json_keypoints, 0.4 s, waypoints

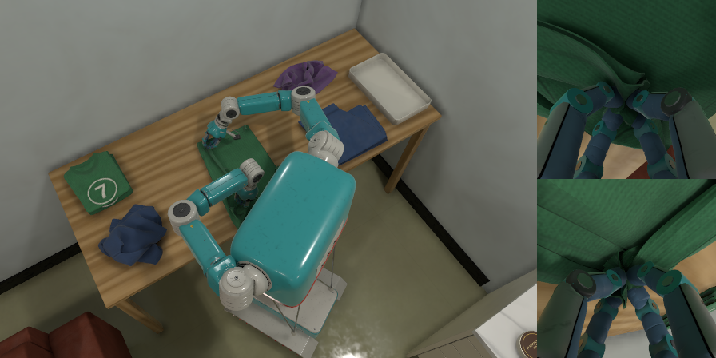R 539 -232 812, 30 48 -82, 39 73 57, 3, tips 0 -8 123, 10 0 124, 0 9 123, -8 0 124. L 264 -82 813, 9 17 -98, -77 -61 -18, 5, tips 0 8 122, 10 0 122, 0 -10 124, -7 0 123. Base. Camera -181 492 2351, 24 -41 -88, -86 -50 0
{"right": {"points": [502.9, -290.2, 910.9, 534.1, -240.8, 805.5, 543.1, -224.0, 818.5], "thumb": [0.0, -7.8, 123.4], "index": [9.7, 0.0, 124.1], "middle": [0.0, 8.7, 123.4], "ring": [-8.5, 0.0, 124.0]}, "left": {"points": [252.9, -102.3, 930.5, 254.3, -89.5, 810.6, 273.4, -74.2, 815.0], "thumb": [0.0, 8.3, 121.8], "index": [9.9, 0.0, 122.2], "middle": [0.0, -9.9, 123.7], "ring": [-6.7, 0.0, 123.1]}, "base": [0.0, 0.0, 0.000]}

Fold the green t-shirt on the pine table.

{"right": {"points": [506.7, -285.0, 908.2, 538.8, -232.9, 804.5, 546.5, -218.5, 816.0], "thumb": [0.0, 25.5, 93.0], "index": [-32.6, 0.0, 75.7], "middle": [0.0, -33.2, 76.1], "ring": [35.5, 0.0, 73.6]}, "left": {"points": [254.9, -98.8, 928.4, 258.0, -83.4, 809.0, 273.4, -71.2, 812.7], "thumb": [0.0, -21.5, 94.9], "index": [-29.9, 0.0, 80.2], "middle": [0.0, 32.7, 75.5], "ring": [34.3, 0.0, 76.2]}, "base": [-0.1, 0.0, 0.000]}
